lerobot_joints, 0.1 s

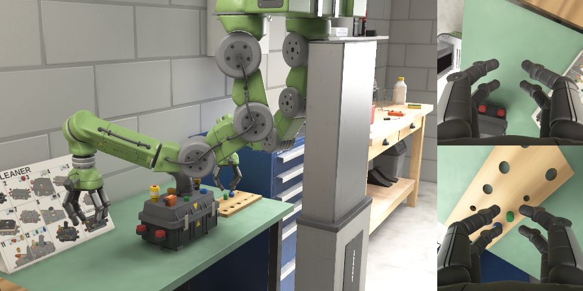R joints 23 7 18 70 141 117 73, 484 -364 859, 0 0 -100, 71 71 0, 26, tips 19 -21 146, 18 21 146, -18 21 147, -18 -21 146. L joints 32 -13 56 67 124 143 -70, 422 409 978, 0 0 -100, 95 31 0, 32, tips 18 24 146, 18 -24 147, -18 -24 147, -18 24 147. Torso joints 834. Base. Camera -581 1256 1480, 55 -80 -23, -83 -56 1
{"right_j1.pos": 22.6, "right_j2.pos": 7.4, "right_j3.pos": 18.3, "right_j4.pos": 69.8, "right_j5.pos": 141.0, "right_j6.pos": 117.0, "right_j7.pos": 73.1, "right_grip.pos": 21, "right_thumb_x.pos": 18.9, "right_thumb_y.pos": -21.4, "right_thumb_z.pos": 146.4, "right_index_x.pos": 18.4, "right_index_y.pos": 21.0, "right_index_z.pos": 146.2, "right_middle_x.pos": -18.4, "right_middle_y.pos": 21.2, "right_middle_z.pos": 146.7, "right_ring_x.pos": -18.4, "right_ring_y.pos": -20.9, "right_ring_z.pos": 146.3, "left_j1.pos": 32.1, "left_j2.pos": -13.4, "left_j3.pos": 56.5, "left_j4.pos": 67.1, "left_j5.pos": 124.3, "left_j6.pos": 142.6, "left_j7.pos": -70.1, "left_grip.pos": 26, "left_thumb_x.pos": 18.3, "left_thumb_y.pos": 24.1, "left_thumb_z.pos": 146.3, "left_index_x.pos": 18.4, "left_index_y.pos": -24.3, "left_index_z.pos": 146.8, "left_middle_x.pos": -18.4, "left_middle_y.pos": -24.3, "left_middle_z.pos": 146.9, "left_ring_x.pos": -18.4, "left_ring_y.pos": 24.3, "left_ring_z.pos": 146.5, "t1.pos": 834.4, "forward.pos": 0.0, "left.pos": 0.0, "turn_left.pos": 0.0}

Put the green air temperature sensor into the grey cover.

{"right_j1.pos": 22.6, "right_j2.pos": 9.3, "right_j3.pos": 14.9, "right_j4.pos": 67.0, "right_j5.pos": 144.2, "right_j6.pos": 110.8, "right_j7.pos": 76.4, "right_grip.pos": 21, "right_thumb_x.pos": 19.0, "right_thumb_y.pos": -22.1, "right_thumb_z.pos": 146.4, "right_index_x.pos": 18.4, "right_index_y.pos": 21.3, "right_index_z.pos": 146.0, "right_middle_x.pos": -18.4, "right_middle_y.pos": 21.9, "right_middle_z.pos": 146.7, "right_ring_x.pos": -18.4, "right_ring_y.pos": -20.7, "right_ring_z.pos": 146.3, "left_j1.pos": 32.1, "left_j2.pos": -13.4, "left_j3.pos": 56.5, "left_j4.pos": 67.1, "left_j5.pos": 124.3, "left_j6.pos": 142.6, "left_j7.pos": -70.1, "left_grip.pos": 26, "left_thumb_x.pos": 18.3, "left_thumb_y.pos": 24.4, "left_thumb_z.pos": 146.3, "left_index_x.pos": 18.4, "left_index_y.pos": -24.2, "left_index_z.pos": 146.8, "left_middle_x.pos": -18.4, "left_middle_y.pos": -24.7, "left_middle_z.pos": 146.6, "left_ring_x.pos": -18.4, "left_ring_y.pos": 24.7, "left_ring_z.pos": 146.3, "t1.pos": 834.3, "forward.pos": 0.0, "left.pos": 0.0, "turn_left.pos": 0.0}
